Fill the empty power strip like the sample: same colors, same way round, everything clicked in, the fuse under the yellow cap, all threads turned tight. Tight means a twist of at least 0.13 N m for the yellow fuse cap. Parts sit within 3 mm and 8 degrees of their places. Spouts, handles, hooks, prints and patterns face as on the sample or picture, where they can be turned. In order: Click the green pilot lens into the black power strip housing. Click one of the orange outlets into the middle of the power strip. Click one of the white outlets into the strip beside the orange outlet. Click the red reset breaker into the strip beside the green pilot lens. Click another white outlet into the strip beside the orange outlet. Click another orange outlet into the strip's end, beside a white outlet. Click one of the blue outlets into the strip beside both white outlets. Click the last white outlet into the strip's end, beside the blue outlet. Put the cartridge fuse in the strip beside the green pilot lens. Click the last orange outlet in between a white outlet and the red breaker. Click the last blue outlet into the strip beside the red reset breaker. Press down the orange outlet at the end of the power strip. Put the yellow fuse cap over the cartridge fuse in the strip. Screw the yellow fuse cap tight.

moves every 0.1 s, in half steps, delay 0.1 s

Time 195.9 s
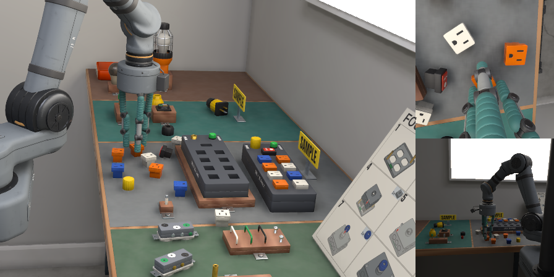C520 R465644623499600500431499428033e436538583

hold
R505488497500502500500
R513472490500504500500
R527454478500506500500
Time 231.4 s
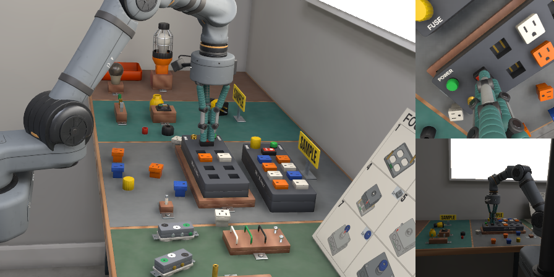C520 R508634615500600499530500405007e466548576

hold
R499496502500500500540
R496490505500500500540
R488482516500498500540
R478482531500496500538
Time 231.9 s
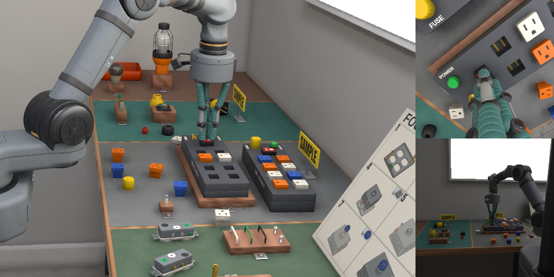C520 R508632616500600499530500405015e465547576

R466490550500494500500
R457504561500494500500
R452516567500492500500
R452526567500492500500
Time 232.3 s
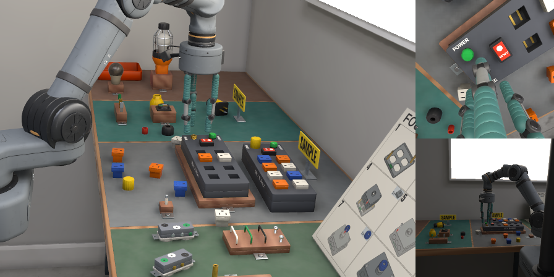C520 R500631627500600499534500406049e462548582

R459534559500492500500
R466536550500494500500
R477528533
R489518517
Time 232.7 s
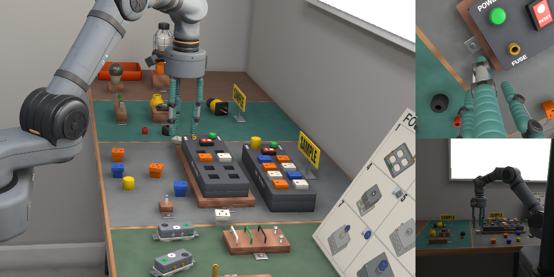C520 R491638639500600498539499408049e459551592

R496508505503498500500
hold
R500498500500500500500
hold
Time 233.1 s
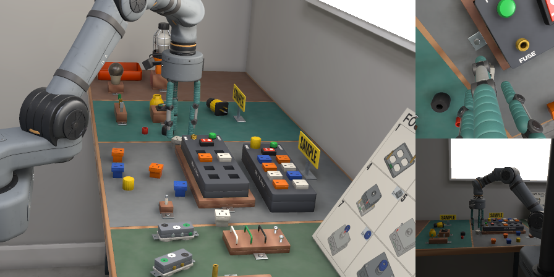C520 R490640640500600499539500408049e458551593

hold
R503510500
R503518500
R502518501502502501500
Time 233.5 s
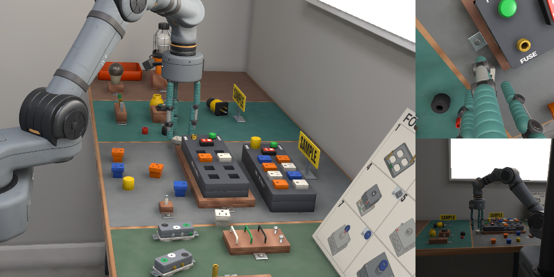C520 R491641640500600499539499408049e458552593

R500516500
R500512500
R500510500
hold
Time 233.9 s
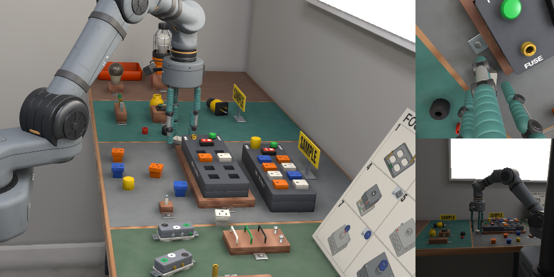C520 R491644640499600500538500408049e459553594

hold
hold
R500500500500500500471
hold
hold
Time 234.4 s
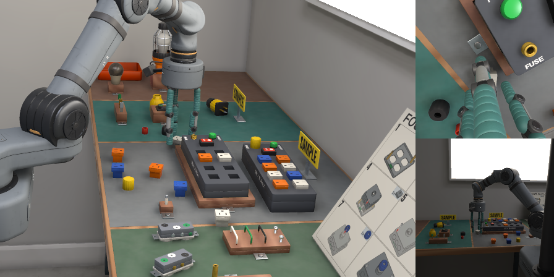C520 R491644640499600500538500408048e459553594

hold
hold
hold
hold
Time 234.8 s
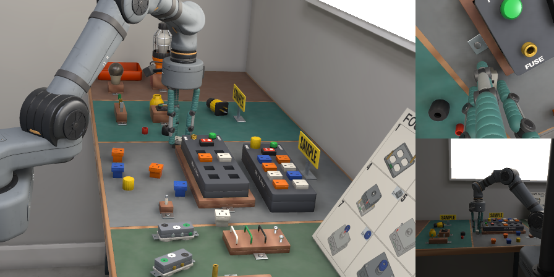C520 R491644640499600500538500408033e459553594

hold
hold
hold
R500486500
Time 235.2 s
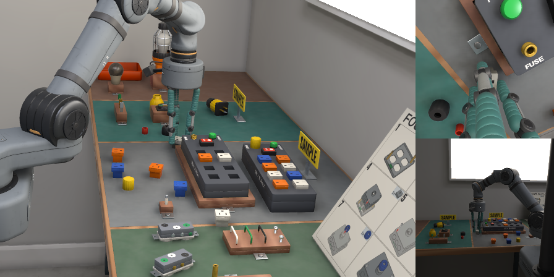C520 R491644640499600500538500408032e459553594

R502470497500502500500
R503448487500506500500
R507430475500512500500
R514422460500522500500
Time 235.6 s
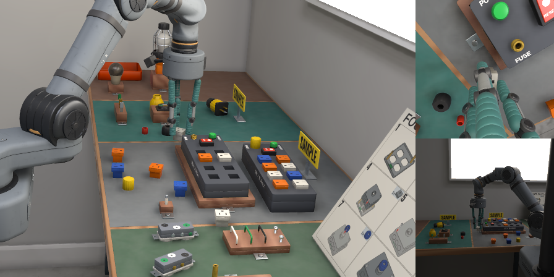C520 R491636639500600500536500407032e458551592

R518424448499528502500
R522438433499534502500
R526454421499538502500
R528476413499538502500
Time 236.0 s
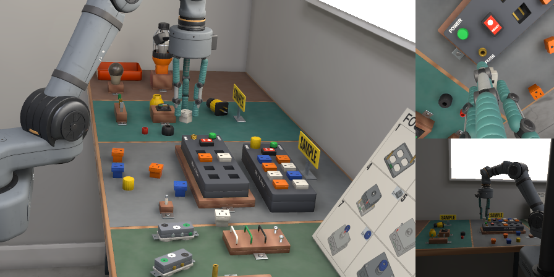C520 R495621626500600501514501401032e457545582

R531492409497538500500
R529502411497540500500
R529504411500540500500
R529510411500538500500
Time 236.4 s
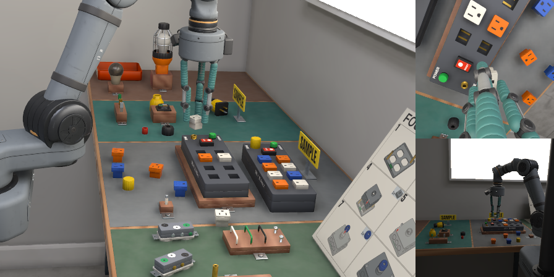C520 R502619607500600500484500401032e457541570

R530516414500538500500
R526526421499536502500
R522534433499534502500
R519536446498528499500
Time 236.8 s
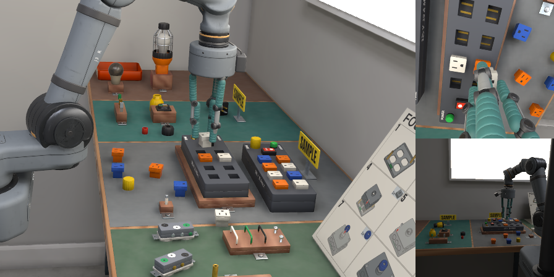C520 R508624589499600501457500410032e458539560

R514530460498522499500
R509520476500514500500
R504514488500508500500
hold
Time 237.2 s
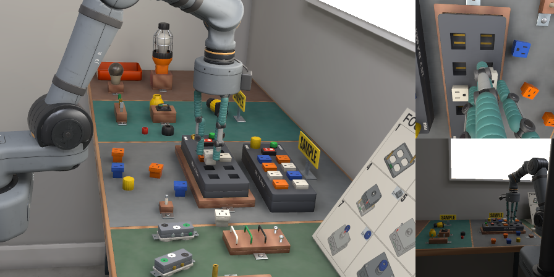C520 R510629582499600501445500417032e459539556

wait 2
R500500500
hold
R500504500
R497506500500498500500
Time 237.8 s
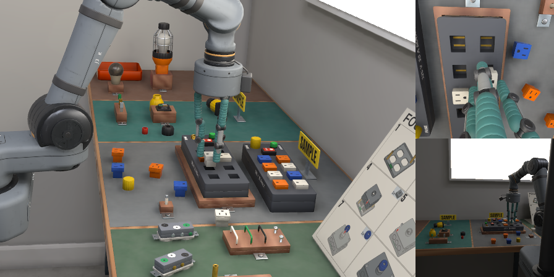C520 R511630581499600500444500417032e460539556

R497510500
R500510500
R500514500
R500516500
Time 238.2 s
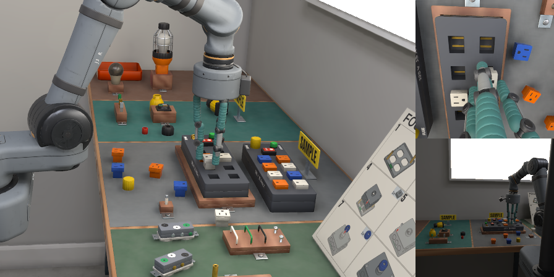C520 R510632581499600500445500417032e460539556

R500518500
R500516500
R500510500
hold
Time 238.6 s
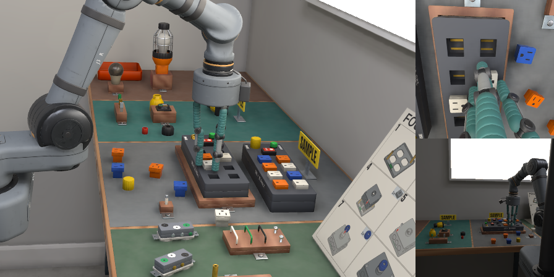C520 R510635581499600500445500417032e461540557

hold
hold
R502512501
R502524501
R502534501500500500500
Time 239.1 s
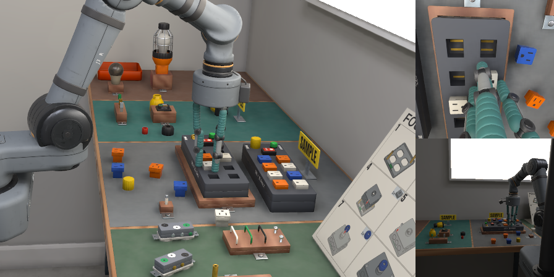C520 R510636581500600500445500417032e461540557

R502542501
R502544501
R502540501
R502522501
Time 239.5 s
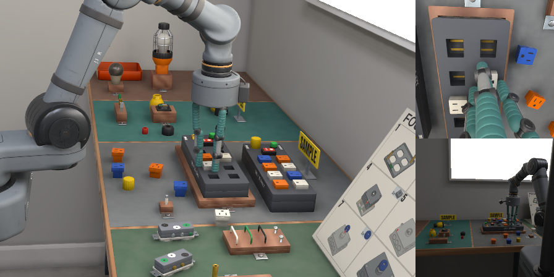C520 R510636581501600501445501417032e461540557

R502504501
R502500501
hold
hold
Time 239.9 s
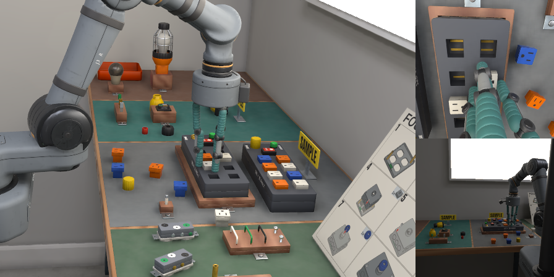C520 R510636581500600500445500417032e460540557

R500498500500500500510
R500498500500500500508
hold
R500500500
